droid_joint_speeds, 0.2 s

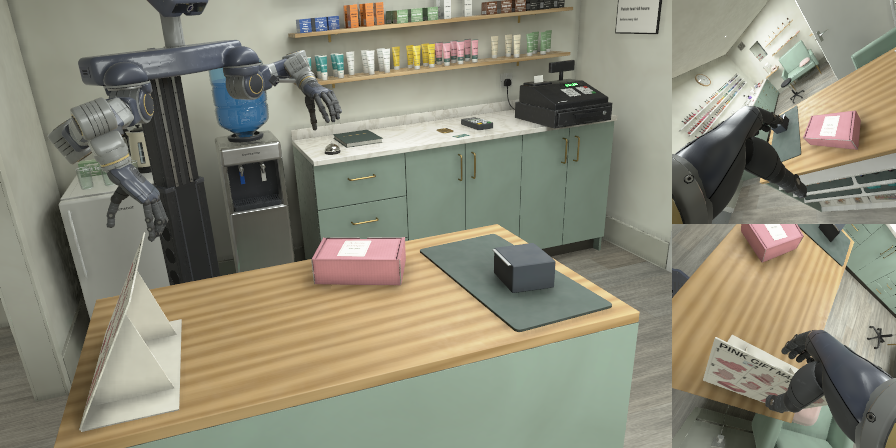R joints 52 86 -62 40 77 -99 -65, 534 -501 1165, -26 -31 -92, 59 71 -40, 71, tips 15 4 124, 21 90 126, 3 90 126, -13 91 122, -27 92 108. L joints 96 96 -79 134 76 -41 31, 412 222 1238, 32 -12 -94, -88 32 -34, 96, tips 15 12 123, 21 -104 125, 4 -106 126, -13 -106 121, -27 -101 104. Torso joints 732. Base. Camera 1618 -1009 1555, -65 67 -35, 74 67 -8

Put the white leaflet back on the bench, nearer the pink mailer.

[0.01, 0.00, 0.00, 0.02, 0.00, 0.00, 0.02, 0.25, 0.000, 0.000, 0.000, 0.000, 0.000, 0.000, 0.000, 0.000, 0.000, 0.000, 0.000, 0.000, 0.000, 0.000, 0.000, 0.02, -0.01, 0.00, 0.00, 0.02, 0.01, -0.03, 0.00, 0.000, 0.000, 0.000, 0.000, 0.000, 0.000, 0.000, 0.000, 0.000, 0.000, 0.000, 0.000, 0.000, 0.000, 0.000, 0.000, -0.008, -0.126, 0.19]
